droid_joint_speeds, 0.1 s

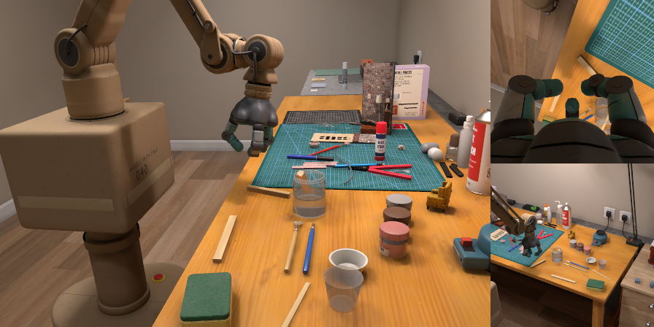R joints 15 43 148 -10 98 -10, 503 -163 104, -18 -13 -98, 98 -11 -16, 30, tips 0 -25 110, 22 13 110, -22 13 110. Torso joints 87. Camera 688 -1022 388, -21 92 -34, 98 20 -6

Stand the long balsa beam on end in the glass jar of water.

[0.15, 0.02, 0.33, 0.36, -0.31, 0.42, 0.78, 0.000, 0.000, 0.000, 0.000, 0.000, 0.000, 0.000, 0.000, 0.000, 0.000]
